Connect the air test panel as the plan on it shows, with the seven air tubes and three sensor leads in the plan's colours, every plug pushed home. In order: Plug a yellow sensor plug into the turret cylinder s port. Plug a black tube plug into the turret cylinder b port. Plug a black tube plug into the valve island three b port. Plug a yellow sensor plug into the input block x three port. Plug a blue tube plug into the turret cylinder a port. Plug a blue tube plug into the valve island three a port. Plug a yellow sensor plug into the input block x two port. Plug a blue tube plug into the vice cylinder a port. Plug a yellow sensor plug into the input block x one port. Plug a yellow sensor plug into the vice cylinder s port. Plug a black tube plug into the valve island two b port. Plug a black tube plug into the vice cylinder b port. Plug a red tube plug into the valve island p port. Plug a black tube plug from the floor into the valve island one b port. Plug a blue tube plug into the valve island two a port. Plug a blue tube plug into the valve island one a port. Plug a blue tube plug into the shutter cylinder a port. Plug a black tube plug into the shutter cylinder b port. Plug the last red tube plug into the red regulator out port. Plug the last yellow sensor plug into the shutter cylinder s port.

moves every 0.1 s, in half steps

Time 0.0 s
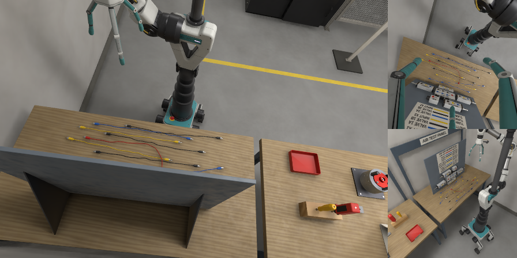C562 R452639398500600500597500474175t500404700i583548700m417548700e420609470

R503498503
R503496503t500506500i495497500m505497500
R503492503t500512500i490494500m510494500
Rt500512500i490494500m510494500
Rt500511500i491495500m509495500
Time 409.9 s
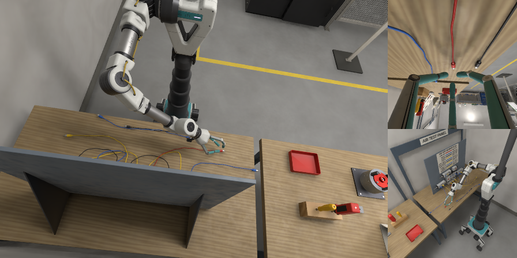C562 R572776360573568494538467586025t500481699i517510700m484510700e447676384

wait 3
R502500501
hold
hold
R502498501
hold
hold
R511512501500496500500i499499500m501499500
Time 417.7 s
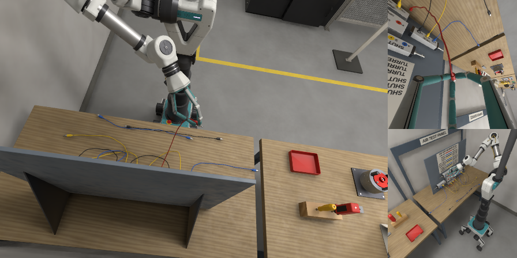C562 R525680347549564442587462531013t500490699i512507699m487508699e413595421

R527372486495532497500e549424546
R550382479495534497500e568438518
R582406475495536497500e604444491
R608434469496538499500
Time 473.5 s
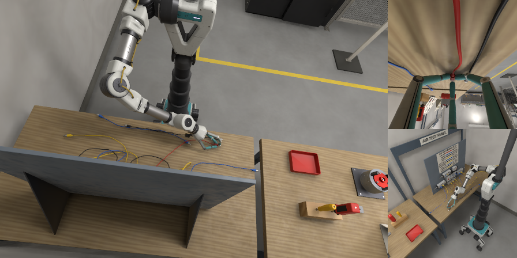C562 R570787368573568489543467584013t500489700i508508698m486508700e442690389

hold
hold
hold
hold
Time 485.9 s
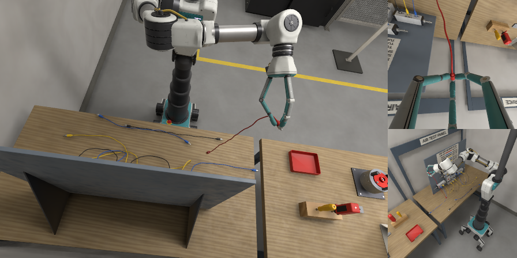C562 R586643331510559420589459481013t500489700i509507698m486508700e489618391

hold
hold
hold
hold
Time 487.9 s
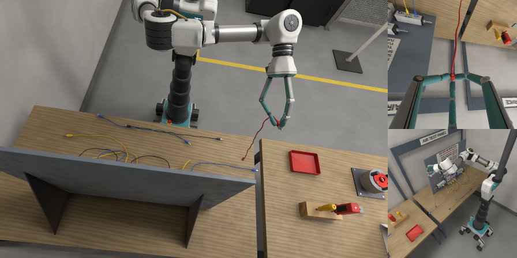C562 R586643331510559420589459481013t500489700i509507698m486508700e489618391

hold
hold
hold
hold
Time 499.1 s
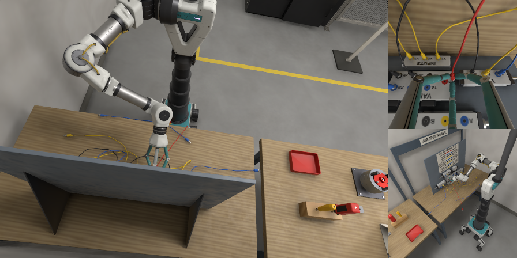C562 R486752314493568427583463458013t500489700i509507698m486508700e414663395

hold
hold
hold
hold
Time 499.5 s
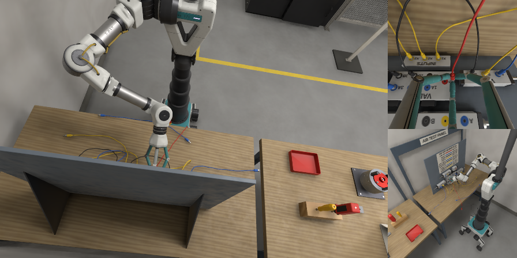C562 R486752314493568427583463458013t500489700i509507698m486508700e414664395

hold
hold
hold
hold
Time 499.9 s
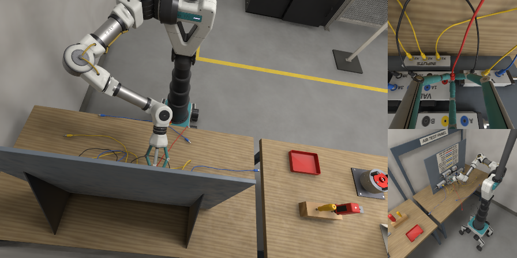C562 R486752314493568427583463458013t500489700i509507698m486508700e414664395

hold
hold
hold
hold
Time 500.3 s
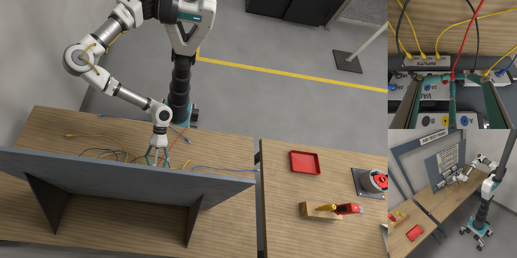C562 R486752314493568427583463458013t500489700i509507698m486508700e414663395

hold
hold
hold
hold
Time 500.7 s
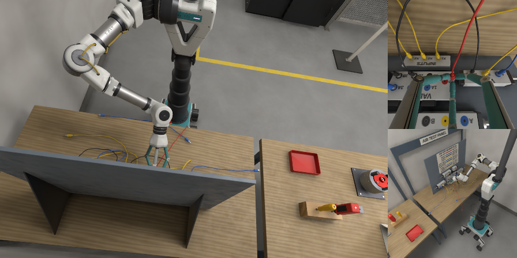C562 R486752314493568427583463458013t500489700i509507698m486508700e414663395

hold
hold
hold
hold
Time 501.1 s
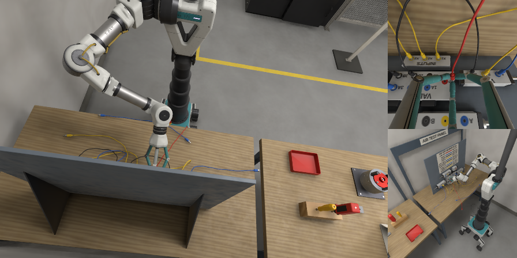C562 R486752314493568427583463458013t500489700i509507698m486508700e414663395

hold
hold
hold
hold
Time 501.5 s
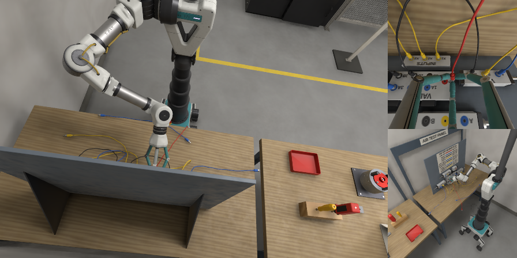C562 R486752314493568427583463458013t500489700i509507698m486508700e414663395

hold
hold
hold
hold
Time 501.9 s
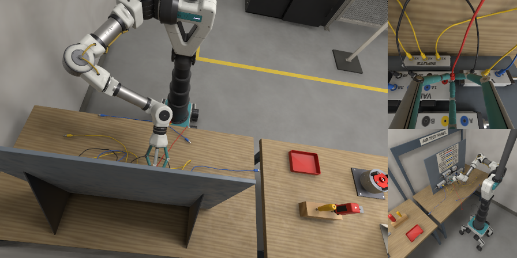C562 R486752314493568427583463458013t500489700i509507698m486508700e414663395

hold
hold
hold
hold
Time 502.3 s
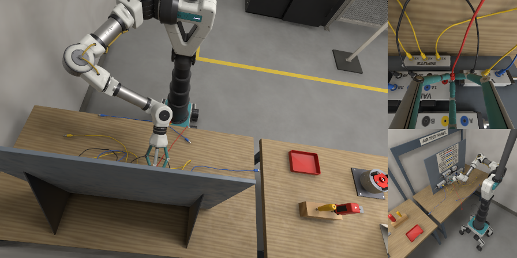C562 R486752314493568427583463458013t500489700i509507698m486508700e414663395

hold
hold
hold
hold
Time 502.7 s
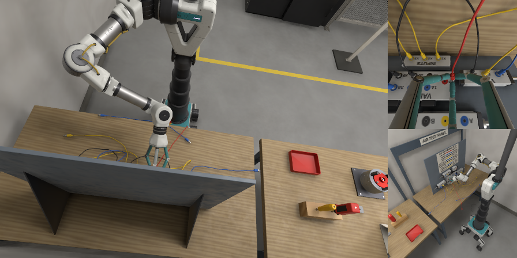C562 R486752314493568427583463458013t500489700i509507698m486508700e414663395

hold
hold
hold
hold
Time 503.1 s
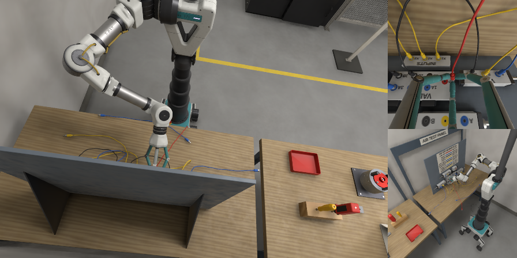C562 R486752314493568427583463458013t500489700i509507698m486508700e414663395

hold
hold
hold
hold
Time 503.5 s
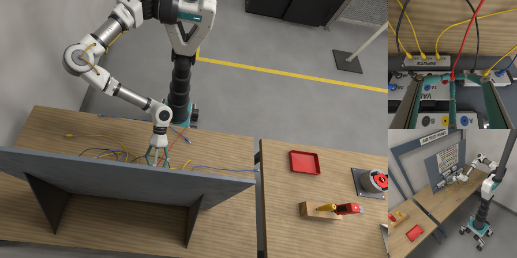C562 R486752314493568427583463458013t500489700i509507698m486508700e414663395

hold
R486498496504504501500
R471498487508506500500
R464498477510506499500
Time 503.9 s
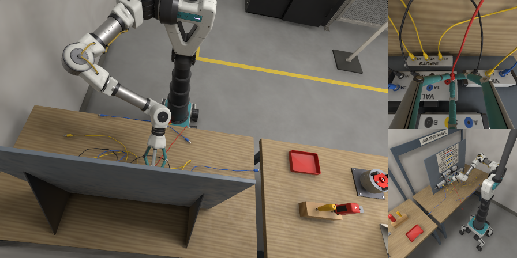C562 R483752312492570429582464455013t500489700i509507698m486508700e414663395

R468500474508504498500
R480498474506502498500
R490498478
R498496484
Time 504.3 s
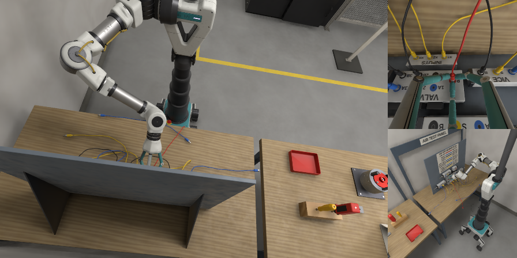C562 R479753308492573432581465453013t500489700i509507698m486508700e412661396

R501496487
R501496489
R502496491
R502496493e505496496
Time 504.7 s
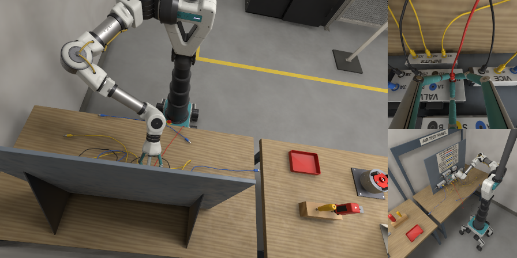C562 R479753306492573432581465453013t500488700i510506698m486508700e413661396

R503496495
hold
hold
hold
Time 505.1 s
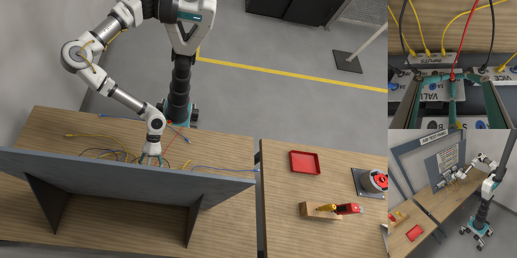C562 R479753306492573432581465453014t500488700i510506698m486508700e413660395

hold
hold
hold
hold
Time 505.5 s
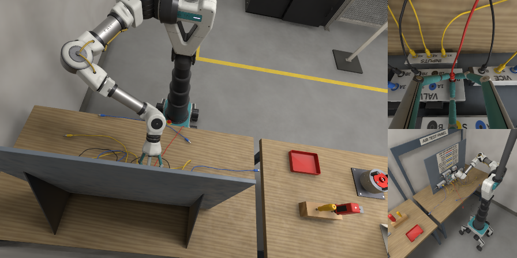C562 R479753306492573432581465453014t500488700i510506698m486508700e413660395

hold
hold
hold
hold
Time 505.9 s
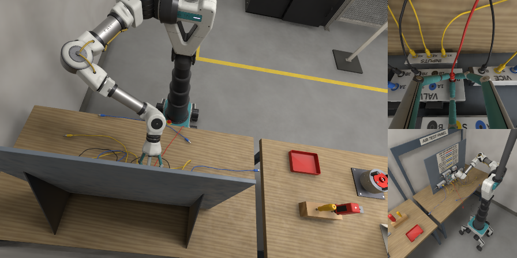C562 R479753306492573432581465453014t500488700i510506698m486508700e413660395

hold
hold
hold
hold
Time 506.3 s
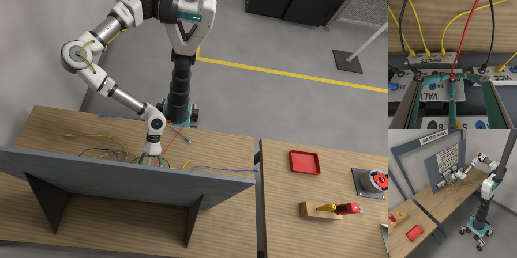C562 R479753306492573432581465453014t500488700i510506698m486508700e413660395

hold
R502498499492500502500
R502500501486500502500
R503502503480500504500
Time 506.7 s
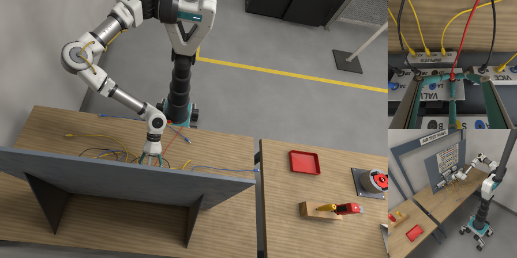C562 R479753306491570429581464454014t500488700i510506698m486508700e413662395

R501504504476500503500
R503504503474500503500e491552513
R503504503471500502500e490566517
R504502505471500502500
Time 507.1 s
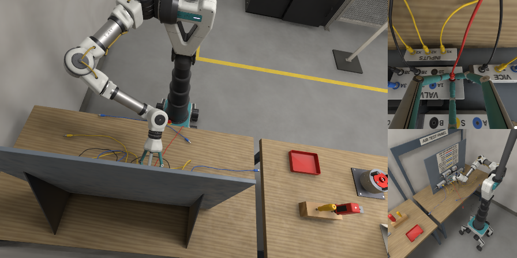C562 R479753306490559420582459460014t500488700i510506698m486508700e412670397

R502504506470500502500
R502502506470500502500
R502504506470500504500
R504504505472500504500
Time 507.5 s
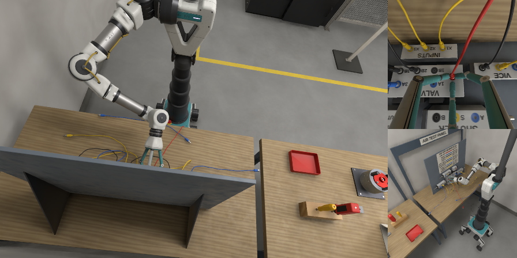C562 R479753306489544411583454467014t500488700i510506698m486508700e412678399

R504504505472500504500e504552515
R504504505473500501500e502558520
R502504506473500501500
R501502504478500502500
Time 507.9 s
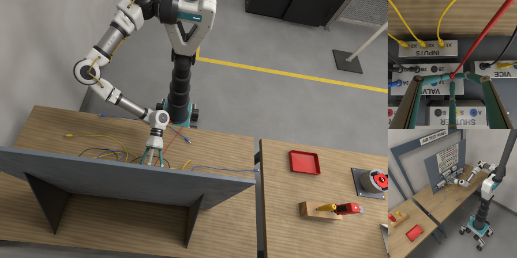C562 R479753307488530405583450474014t500488700i510506698m486508700e413687402

R503500503484500502500
hold
R502498501
R502498501
